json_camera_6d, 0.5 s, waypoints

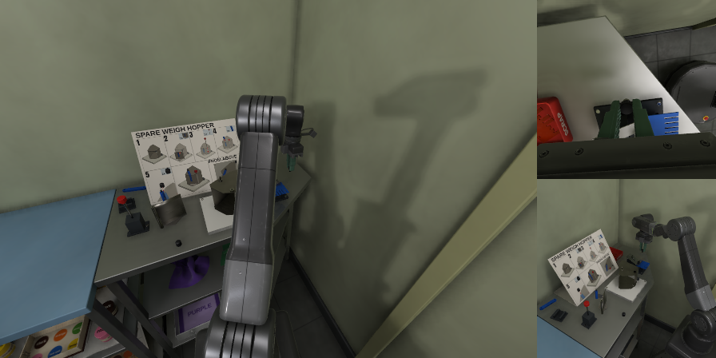R 96 -55 908, 0 81 59, 35 55 -76, 17. Base. Camera 601, 0 -81 -59
{"arm": {"position": [0.096, -0.055, 0.908], "rotation": [0.938, -0.203, 0.281, 0.347, 0.552, -0.758], "gripper": 0.017}, "base": [0.000, 0.000, 0.000]}

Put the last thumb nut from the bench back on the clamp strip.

{"arm": {"position": [0.046, -0.023, 0.872], "rotation": [0.413, -0.537, 0.736, 0.911, 0.242, -0.334], "gripper": 0.010}, "base": [0.000, 0.000, 0.000]}
